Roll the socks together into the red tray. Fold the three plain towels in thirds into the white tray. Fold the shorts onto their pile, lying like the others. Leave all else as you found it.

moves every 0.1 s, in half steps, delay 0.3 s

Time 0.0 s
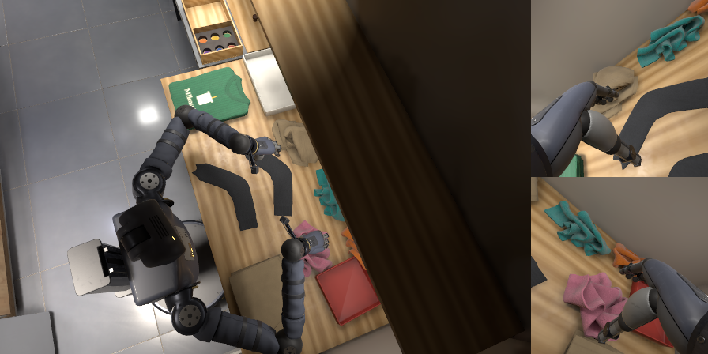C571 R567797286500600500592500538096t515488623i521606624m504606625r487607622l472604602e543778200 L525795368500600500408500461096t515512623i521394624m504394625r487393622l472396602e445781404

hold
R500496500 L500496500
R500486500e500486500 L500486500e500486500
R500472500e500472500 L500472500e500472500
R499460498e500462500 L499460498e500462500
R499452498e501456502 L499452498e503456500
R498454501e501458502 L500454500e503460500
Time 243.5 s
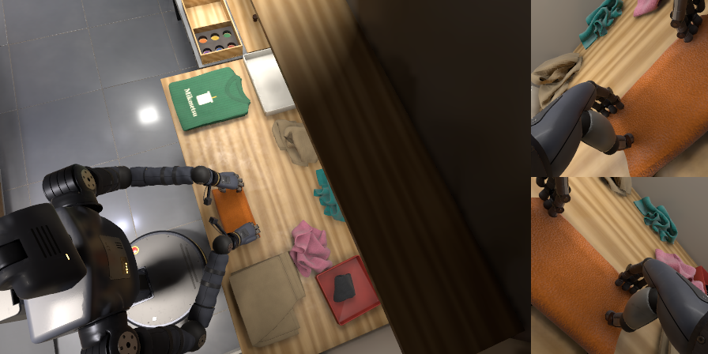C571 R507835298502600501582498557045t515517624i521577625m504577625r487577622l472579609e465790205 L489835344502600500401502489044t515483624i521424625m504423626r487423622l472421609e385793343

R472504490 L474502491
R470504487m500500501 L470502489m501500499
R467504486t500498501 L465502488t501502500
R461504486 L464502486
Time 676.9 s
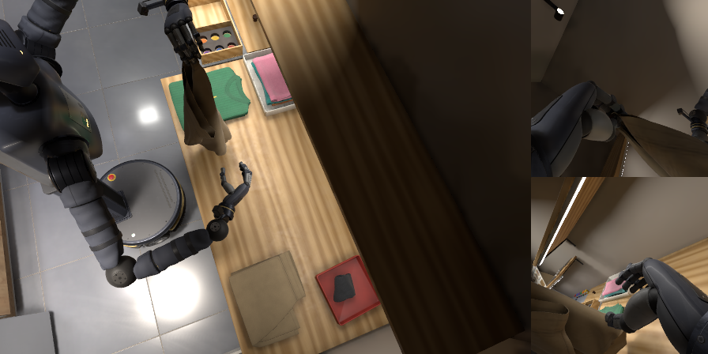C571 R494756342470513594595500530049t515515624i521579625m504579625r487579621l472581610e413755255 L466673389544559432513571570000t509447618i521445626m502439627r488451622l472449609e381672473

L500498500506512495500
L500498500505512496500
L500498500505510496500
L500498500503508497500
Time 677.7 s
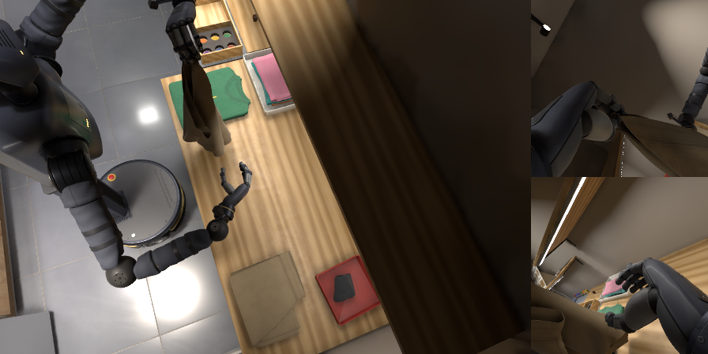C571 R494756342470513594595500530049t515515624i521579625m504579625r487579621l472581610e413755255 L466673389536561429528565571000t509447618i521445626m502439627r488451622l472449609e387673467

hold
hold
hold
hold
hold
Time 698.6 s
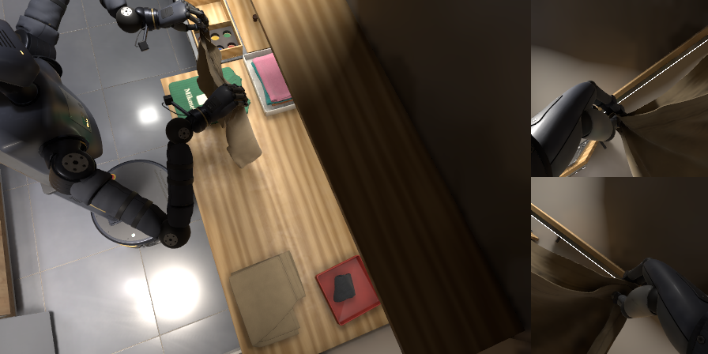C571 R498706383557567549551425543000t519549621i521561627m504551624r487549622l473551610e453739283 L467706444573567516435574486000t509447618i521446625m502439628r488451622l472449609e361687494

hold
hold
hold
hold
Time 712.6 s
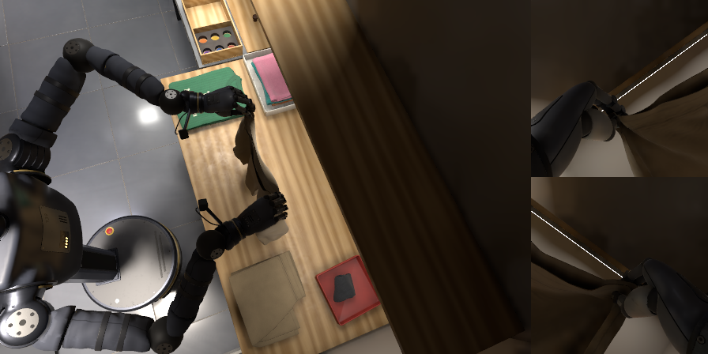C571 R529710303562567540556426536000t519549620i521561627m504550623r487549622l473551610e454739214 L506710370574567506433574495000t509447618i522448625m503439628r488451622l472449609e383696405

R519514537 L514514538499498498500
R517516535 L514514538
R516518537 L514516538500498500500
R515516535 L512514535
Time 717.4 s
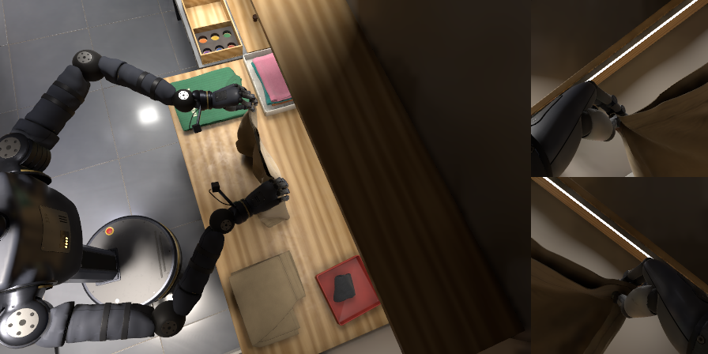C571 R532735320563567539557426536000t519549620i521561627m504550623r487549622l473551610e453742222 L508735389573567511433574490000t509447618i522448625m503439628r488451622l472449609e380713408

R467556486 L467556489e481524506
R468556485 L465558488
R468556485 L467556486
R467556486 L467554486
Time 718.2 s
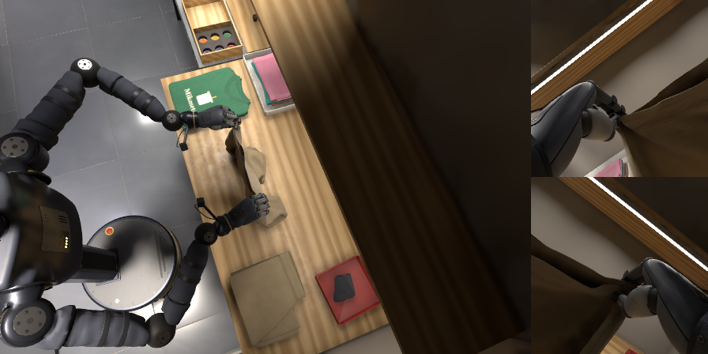C571 R519760314562568539558427536000t519549620i521561627m504550623r487549622l473551610e444761213 L494760383573568510433574491000t509447618i522448625m503439628r488451622l472449609e372726411

R463552485503500497500 L463554485500500497500
R461552483 L463552485500500497500
R461552483502500496500 L461552486502500496500
R461552483502500496500 L460552485502500496500
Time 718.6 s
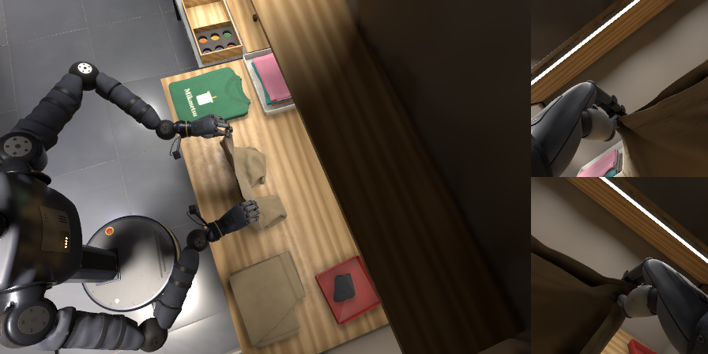C571 R511771311563567539557425535000t519549620i521561627m504550623r487549622l473551610e436769209 L486771380574567510434575491000t509447618i522448625m503439628r488451622l472449609e368731411

R460552485502500496500e451534487 L460552485500500497500e492520497
R461552486503500495500e450532488 L460552485500500494500e493520495
R461552486503500495500 L461552486500500494500
R460554485503500495500 L460554485500500494500
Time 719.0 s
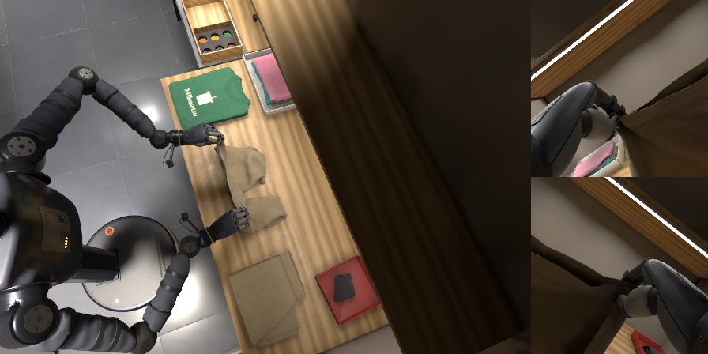C571 R503783307565564541555424534000t519549620i521561627m504550623r487549622l473551610e426778205 L478783377576564511436577491000t509447618i522448625m503439628r488451622l472449609e364737410

R460552485503500495500 L460552485500500494500
R460552482503500495500 L460552485500500494500
R459550483503500495500e447522494 L460552485502500493500
R460552485503500495500e463512488 L460552485502500493500
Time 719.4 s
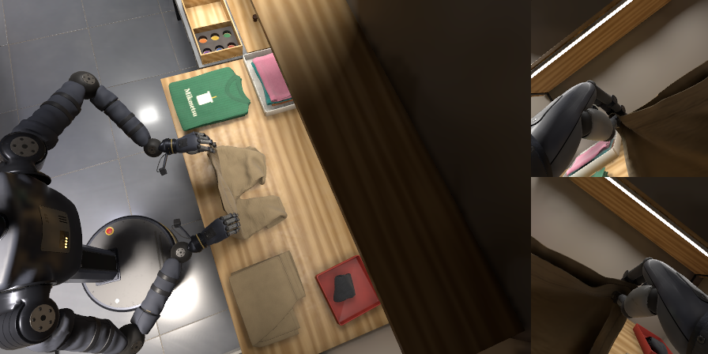C571 R494794304567561542552421532000t519549620i521561627m504550623r487549622l473551610e414785203 L469794374578561511439579491000t509447618i522448625m503439628r488451622l472449609e363742409

R460552485503502495500e474506485 L460552485502500493500
R460550482505502493500 L458550486502500493500
R459550483506500492500 L457550484501500492500e501532483
R457550484506498492500 L457550484501500492500e501534480
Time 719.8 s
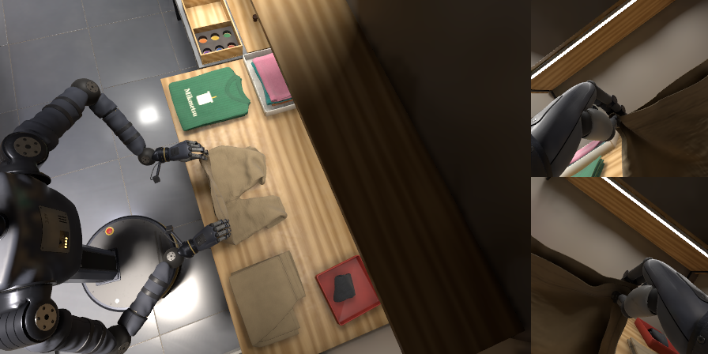C571 R486805300569557544548418531000t519549620i521561627m504550623r487549622l473551610e403790201 L460805370581557512443582492000t509447618i522448625m503439628r488451622l472449609e361749407

R457550482503500492500 L459550483501500492500e500536479
R457548482503500492500 L457550484501500492500
R456548483505500493500 L456548483502500490500
R456548483506500492500 L454548481502500490500
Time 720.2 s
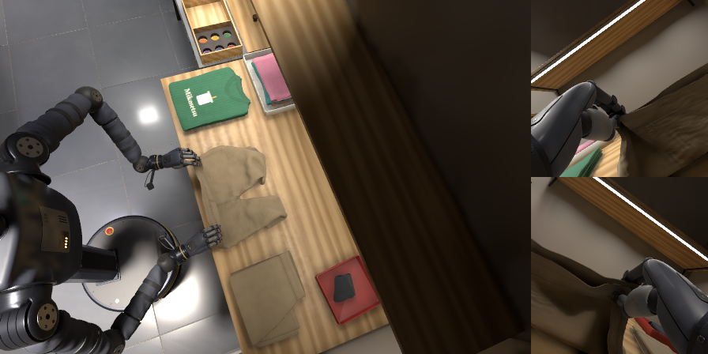C571 R477816297572552546544414527000t519549620i521561627m504550623r487549622l473551610e399790198 L452816367585552512449585493000t509447618i522448625m503439628r488451622l472449609e361756403

R456546483506500489500 L454546481501500489500
R457542484506500489500 L457542484501500489500
R461536486506500492500 L461536486502500490500
R470526487503500495500 L471526488502500493500
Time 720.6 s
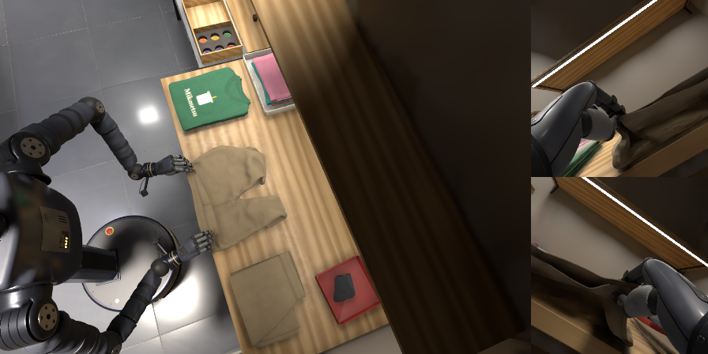C571 R469825293575547547540412525000t519550620i521561627m504550623r487549622l473551610e396790197 L443825363588546512454589494000t509447618i522448625m503439628r488451622l472449609e360765397

R479518492502500496500 L479518492500500494500
hold
hold
L500500500
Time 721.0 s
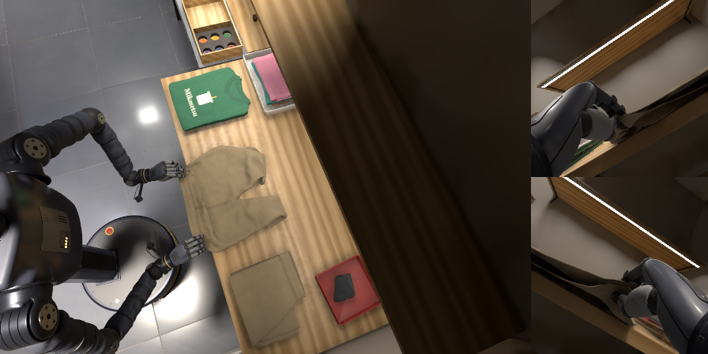C571 R460833290578539549533408520000t519550620i521561627m504550623r487549622l473551610e393792199 L435833360591539513461592495000t509447618i522448625m503439628r488451622l472449609e358772391

L500500500
hold
R499500498
R502502499 L501500502
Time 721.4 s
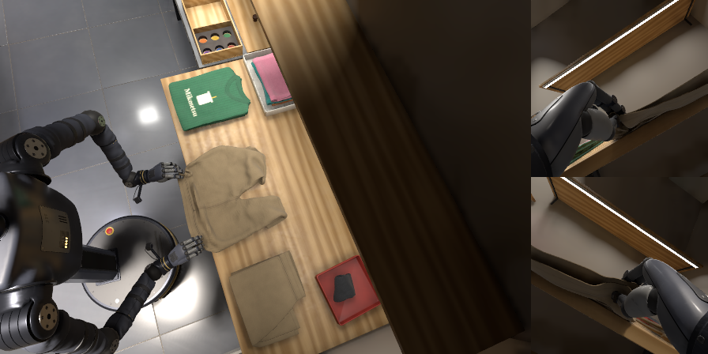C571 R458834289578538549532407520000t519550620i521561627m504550623r487549622l473551610e393792199 L433834359592538513463593495000t509447618i522448625m503439628r488451622l472449609e358774390

L503500503
hold
hold
hold
hold
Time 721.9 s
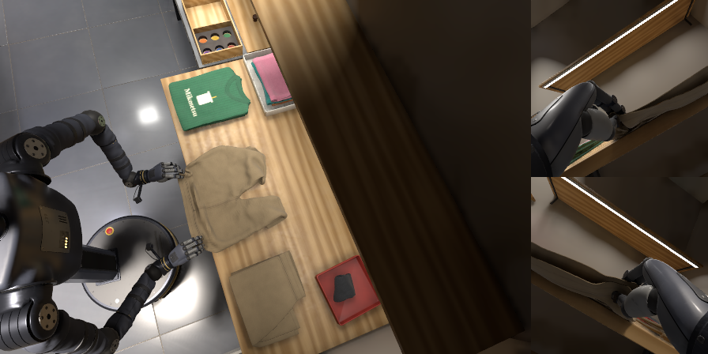C571 R459835289578538549532407520000t519550620i521561627m504550623r487549622l473551610e393792199 L433834359592538513463593495000t509447618i522448625m503439628r488451622l472449609e358773390

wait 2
R500502500t500523486i499474489m500495497r500501500l500501500
Rt498506497i499486495m500502500r500506500l500505500
R499502498t496490503i501495498m500507502r500508500l500507500
R499504498t496481504i501502498m500513502r500509500l500509500
Rt495483504i501498498m500509502
R500502500t497481502i500507500m500511501r500509500l500507500
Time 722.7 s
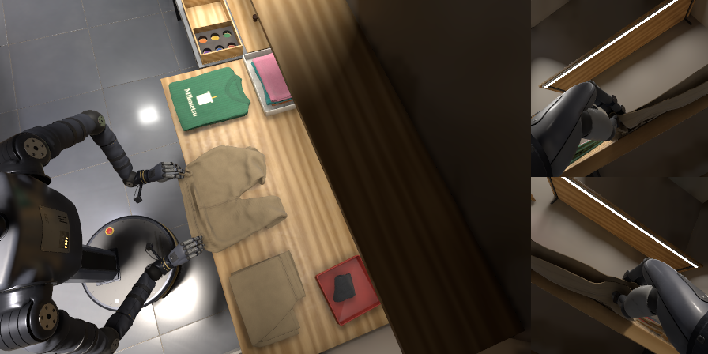C571 R459835289578538549532407520000t519549620i520561627m504551623r487553621l473554610e393792200 L433834359592538513463593495000t509447618i522448625m503439628r488451622l472449609e358773390

R500502500t499493500i500504500m500504500r500506500l500506500
R499502498t500495500i500507501m500506500r500508500l500508500
R499504498t501500500i500504500m500502500r500504500
Rt500496500i500506500m500505500r500506500l500507500
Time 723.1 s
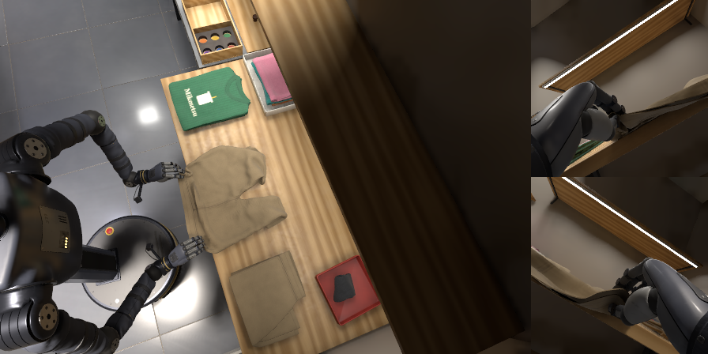C571 R458836289578538549532407520022t514527625i521563625m504565625r487563621l473564610e393792200 L433834359592538513463593495000t509447618i522448625m503439628r488451622l472449609e358773390

R500502500t500497500
hold
hold
hold
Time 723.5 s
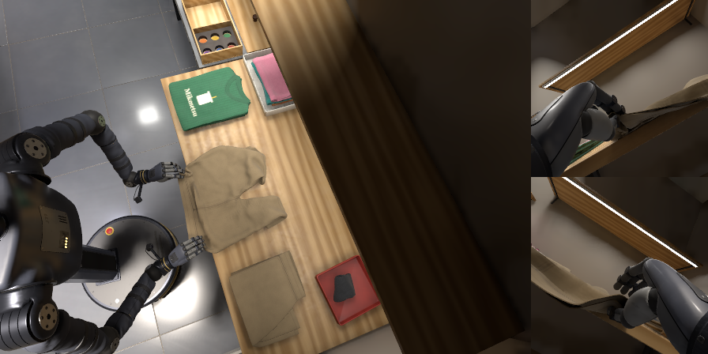C571 R458836288578538549532407520031t515524625i521569625m504570625r487570622l473572610e393792200 L433834359592538513463593495000t509447618i522448625m503439628r488451622l472449609e358773390

R488500495t500499500i500501500m500501500r500501500l500501500
R474502488500498500500t500497500i500503500m500503500r500503500l500503500
R457502479i500503500m500503500r500503500
R447502472502498499500t500497500i500503500m500503500r500503500l500503500
R447502469502496499500t500497500i500503500m500503500r500503500l500503500
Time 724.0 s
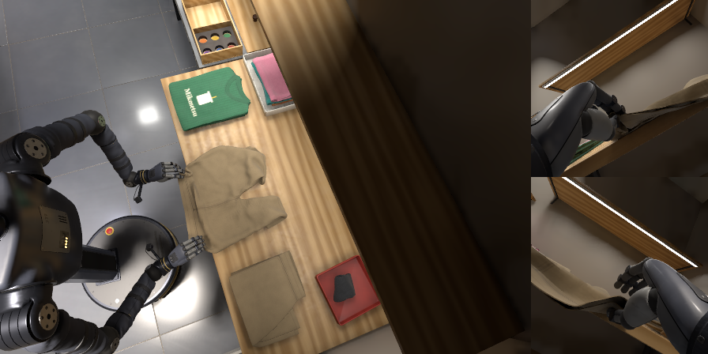C571 R457836288578538549532407520034t515522625i521571625m504571625r487572622l473574610e393792200 L433834359592538513463593495000t509447618i522448625m503439628r488451622l472449609e358773390

R458502470500496500500t500497500i500503500m500503500r500503500l500503500
R478500474498494501500
R496498477497494505500t501498500i500502500m500502500r500502500l500502499
R510496472497494505500
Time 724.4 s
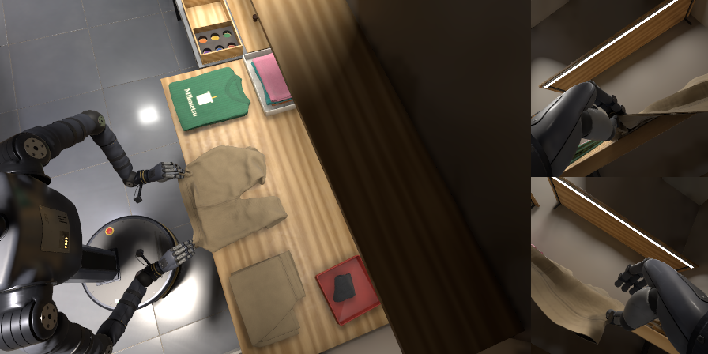C571 R447837283578537551531407520041t514518625i521575625m504575625r487576622l473578610e388791194 L433834359592538513463593495000t509447618i522448625m503439628r488451622l472449609e358773390

R515494466495492504500
R518492457494492505500t500499500
R522492452495492507500t500499500i500501500m500501500r500501500
R524492445495492507500
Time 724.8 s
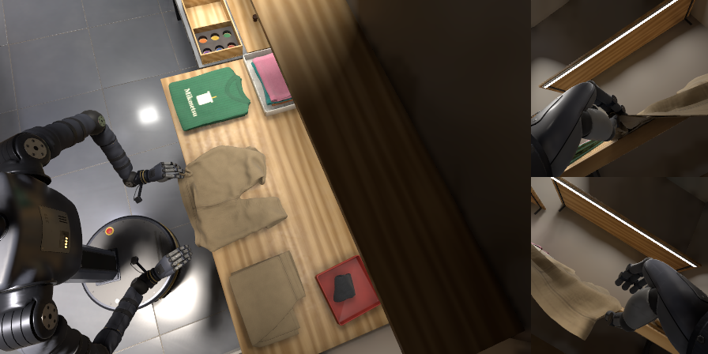C571 R445837277574540553533408523047t515516625i521578625m504578625r487578622l473580609e389788187 L433834359592538513463593495000t509447618i522448625m503439628r488451622l472449609e358773390

R525490438495492507500t500499500l499501500
R529486430495492507500
R531484426497492505500
R529486427497492505500
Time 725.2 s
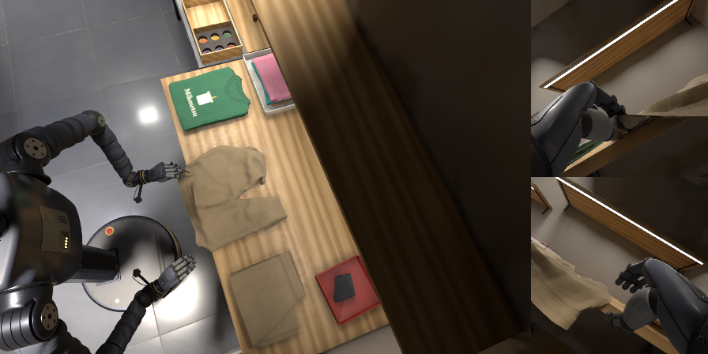C571 R449835267569546556535411529048t515515625i521579625m504579625r487579622l473581609e393781177 L433834359592538513463593495000t509447618i522448625m503439628r488451622l472449609e358773390

R527488431495494504500
R522490446497496503500
R515492463497496503500
R507494481498498501500
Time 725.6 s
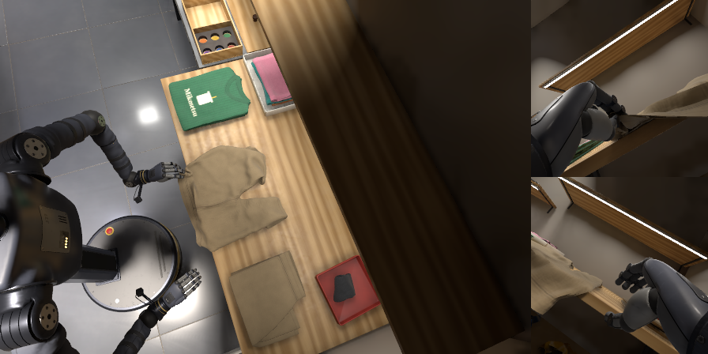C571 R455833253564550558537413534049t515515625i521579625m504579625r487579622l472582609e398770166 L433834359592538513463593495000t509447618i522448625m503439628r488451622l472449609e358773390

R502498493
hold
hold
hold
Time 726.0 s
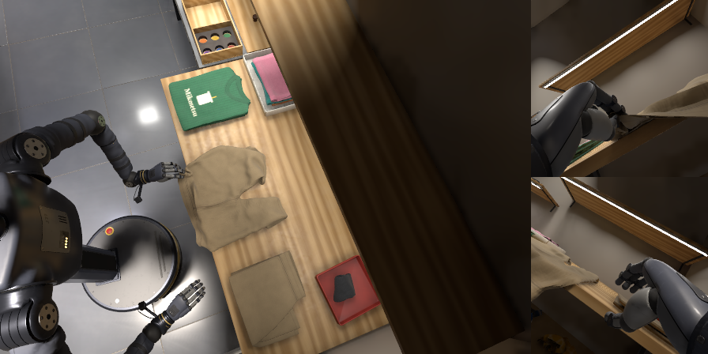C571 R459831243561553559538415537049t515515625i521579625m504579625r487579622l472582609e400764162 L433834359592538513463593495000t509447618i522448625m503439628r488451622l472449609e358773390

hold
hold
R498500501
hold
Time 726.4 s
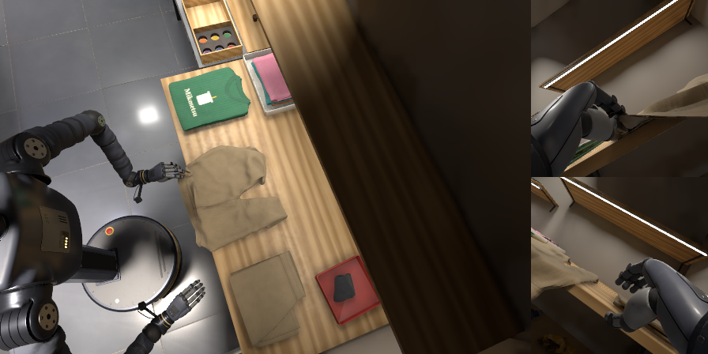C571 R459831243561553559538415537049t515515625i521579625m504579625r487579622l472582609e400764162 L433834359592538513463593495000t509447618i522448625m503439628r488451622l472449609e358773390

hold
hold
hold
L500494497506500500500
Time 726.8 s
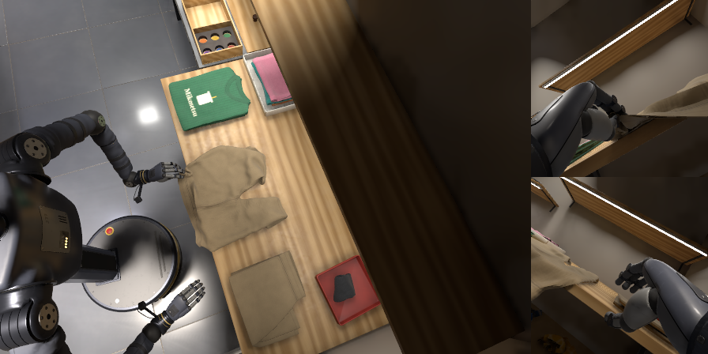C571 R459831243561553559538415537049t515515625i521579625m504579625r487579622l472582609e400764162 L433834359592538513463593495000t509447618i522448625m503439628r488451622l472449609e358773390

L500486497511500504500
L500476494517500507500
L502468490521500508500e503472524
L504464486525500510500e504468526
L505462485528500510500
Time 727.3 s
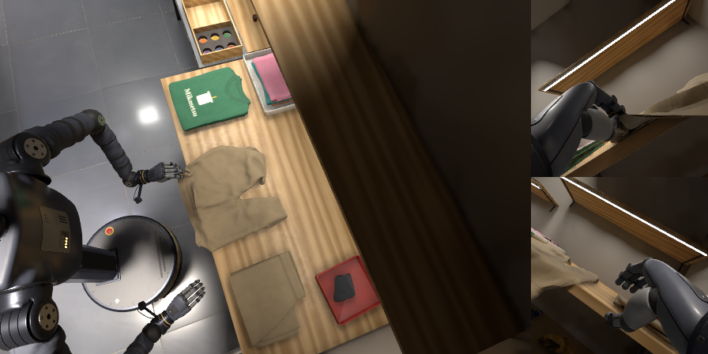C571 R459831243561553559538415537049t515515625i521579625m504579625r487579622l472582609e400764162 L433833359591538514462592498000t509447618i522448625m503439628r488451622l472449609e358772391

L505462482530500511500
L505462482530502511500
L507464481530502511500
L507468478529502509500
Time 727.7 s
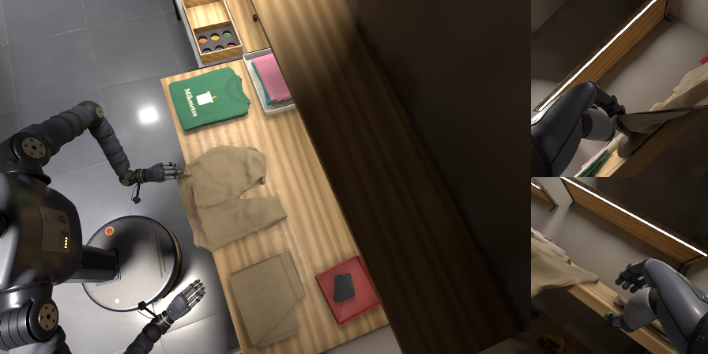C571 R459831243561553559538415537049t515515625i521579625m504579625r487579622l472582609e400764162 L434826357588542522454588514000t509447618i522448625m503439628r488451622l472449609e358766396

L509468474529502509500
L511468470529504512500
R500500500 L511470467529504512500e515488505
L511472464530504511500
